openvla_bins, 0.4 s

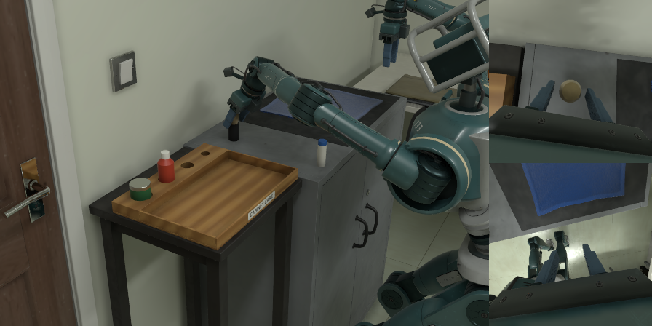R 444 -313 1836, 0 89 45, 52 -38 76, 46. L -30 -129 1811, -38 64 67, 63 -35 70, 59. Base. Camera 767, 0 -89 -45

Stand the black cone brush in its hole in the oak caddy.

128 128 128 128 128 128 107 125 140 137 128 128 128 137 128 128 128
